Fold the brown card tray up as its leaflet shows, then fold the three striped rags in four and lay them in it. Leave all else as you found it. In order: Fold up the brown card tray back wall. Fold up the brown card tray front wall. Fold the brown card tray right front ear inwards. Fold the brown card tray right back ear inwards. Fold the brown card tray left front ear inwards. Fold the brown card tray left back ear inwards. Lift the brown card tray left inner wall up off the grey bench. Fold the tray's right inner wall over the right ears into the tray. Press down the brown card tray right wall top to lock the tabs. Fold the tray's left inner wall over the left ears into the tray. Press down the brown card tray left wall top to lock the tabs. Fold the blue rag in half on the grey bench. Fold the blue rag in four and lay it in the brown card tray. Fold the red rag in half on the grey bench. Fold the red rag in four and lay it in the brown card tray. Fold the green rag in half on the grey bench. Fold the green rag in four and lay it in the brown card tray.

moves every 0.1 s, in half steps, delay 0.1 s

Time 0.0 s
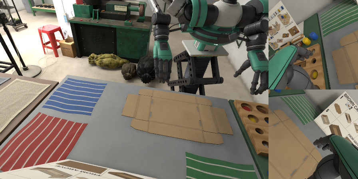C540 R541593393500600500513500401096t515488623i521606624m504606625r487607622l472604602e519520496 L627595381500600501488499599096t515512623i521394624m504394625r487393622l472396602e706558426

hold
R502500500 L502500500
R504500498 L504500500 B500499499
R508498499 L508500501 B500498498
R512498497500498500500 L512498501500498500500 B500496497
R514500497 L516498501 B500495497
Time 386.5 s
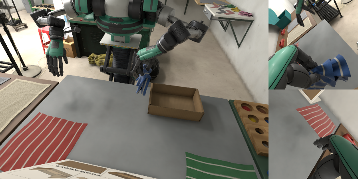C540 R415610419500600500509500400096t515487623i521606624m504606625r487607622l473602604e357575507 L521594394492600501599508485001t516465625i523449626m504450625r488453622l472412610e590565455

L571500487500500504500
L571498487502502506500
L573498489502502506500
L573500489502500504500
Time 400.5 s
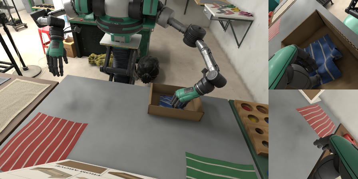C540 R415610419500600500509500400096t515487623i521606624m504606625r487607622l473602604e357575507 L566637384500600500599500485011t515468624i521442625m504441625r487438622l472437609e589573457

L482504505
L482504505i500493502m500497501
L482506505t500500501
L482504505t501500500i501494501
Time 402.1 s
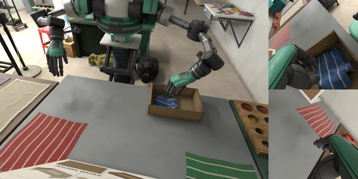C540 R415610419500600500509500400096t515487623i521606624m504606625r487607622l473602604e357575507 L555615385500600500600500491013t515467624i522438625m504439625r487438622l472437609e594566461

hold
hold
hold
R495502484t500510502i500495501m500494500r500494500l500494503 L472498496500488502500t500507500i499494500m500494500r500494500l500493500
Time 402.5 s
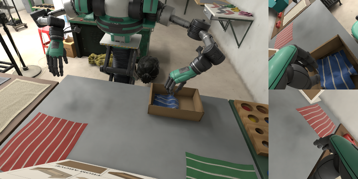C540 R415610419500600500509500400096t515487623i521606624m504606625r487607622l473602604e357575507 L555612385500600500600500493013t515467624i522438625m504439625r487438622l472437609e594566461

R488504469502500500500t500516502i500489501m500489500r500489500l500490505 L442496494500478502500t500513500i499489500m500488500r500488500l500489500
R485504459t500515501i500488501m500488500r500489500l500489505 L426494491500474500500t500517500i500484500m500485500r501488500l500486501
R485504459502500500500t500511500i500488500m500488500r500489500 L426494491500474500500t500518500i500482500m500484500r501486500l500484500
R485504459t500508500i500489500m500488500r500489500l500496501 L426494491500472500500m500487500r500488500l501489500
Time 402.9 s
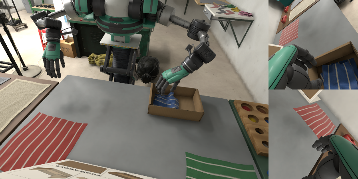C540 R412611412500600502509502400074t515504625i521592626m504593625r487594622l473590609e359578502 L542611383500600500600500509045t515483624i521423626m504423625r488425622l472421610e593567460

R485504459t500508500i500495500m500496500 L428496493500472502500m500492500r500490499l501493499
R487504461502500500500t500502500i501500500m500499500r500500499 L428494493500472502500l500496500
R487504461t500501500i500499500m500499500r500498500l499500499 L426494491500474502500e489498485
R485504459t501514499i500491500m500494500r500498500l499502499 L426494491500474500500r500499500l500499500
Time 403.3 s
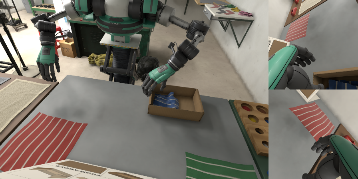C540 R410612404500600503509503400063t515509625i521587626m504588625r487589622l473585610e361580497 L527611382500600500596500529060t515491624i521416625m504416625r488415621l472413609e592567458

R485504459500500502500t500500499i500499500m500498500r500498500l499504499 L428494491500472500500
R488506463t500505500i500497500m500497500r500498500l499503499 L427502487500472500500
R492508467t499492500i500503500m500501500l499503499 L427506481500474500500
R494512470500500500500l499502499 L427512477500476500500
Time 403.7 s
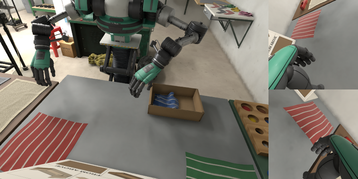C540 R407613397499600504509504400054t515514624i521583626m504584625r488586622l473585610e364581493 L514611379500600501590499544060t515491624i521416625m504416625r488415621l473413609e588568455

R496512468502500500500l499503499 L429516477500476498500
R496512468t500498500 L429518475500476498500
R496510470 L427516475502476500500
R494510470 L427516475502478500500
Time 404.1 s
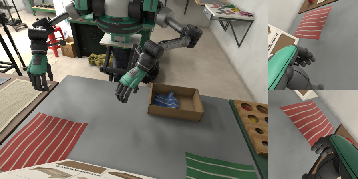C540 R406616390500600505509505401060t515509624i521584626m504585625r488585622l473584611e368583487 L498614374501600502580498560060t515491624i521416625m504416625r488415621l473413609e577571445

R494510470 L427516475500478498500e444504464
R494512470500500500500 L429516475500476498500e440502464
R494512470 L430516473500476498500e436502468
R494510468 L427518475502476498500e432506471
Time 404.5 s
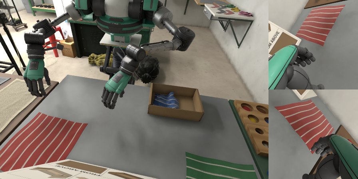C540 R405618384500600505509505401060t515509624i521584626m504585625r488585622l473584611e371584482 L483618369502600504569496572060t515491624i521416625m504416625r488415621l473413609e565572438

R496510468500500502500 L427516475500476500500e428504473
R496512470 L427518477500476500500
R496510470500500500500 L429516475500478498500
R494510470 L427518475502478498500
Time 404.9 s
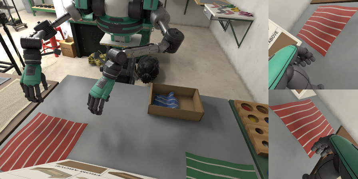C540 R404621377499600506509506401060t515509624i521584626m504585625r488585622l473584611e374584478 L469621364503600505556494583060t515491624i521416625m504416625r488415621l473413609e549573433

R494512470502500500500 L429518475500478498500
R494510470 L435518478500478498500
R494510470 L445520480500482500500
R497518480 L467524486500490500500
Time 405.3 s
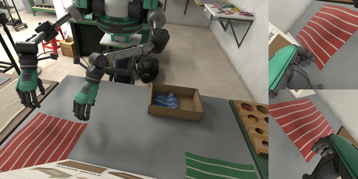C540 R403623372500600507509507401060t515509624i521584626m504585625r488585622l473584611e378583474 L457625360503600507545493589060t515491624i521416625m504416625r488415621l473413609e535573431

R499526488 L484528493
R498530496 L496528496
R500528496 L496528496
R500530496 L496528496
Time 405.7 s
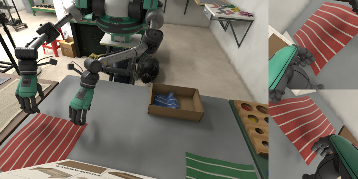C540 R403629369500600507509507401060t515509624i521584626m504585625r488585622l473584611e381585472 L453631358503600507542493590060t515491624i521416625m504416625r488415621l473413609e527574432

R498530494 L496526496
R498526496 L498522498
R500520500 L498518500
R502516500 L500516500
